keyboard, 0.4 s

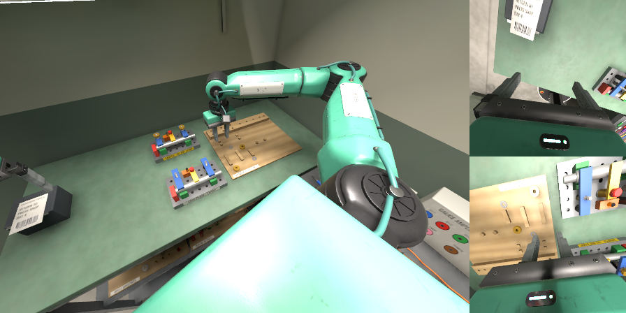R -54 431 491, 0 100 0, -88 0 -48, 36. L -510 340 162, 0 100 0, 77 0 64, 110. Base. Head -40 48. Camera 1434, 0 75 66, 100 0 0

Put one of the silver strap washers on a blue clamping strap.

R> d29 f53 w55
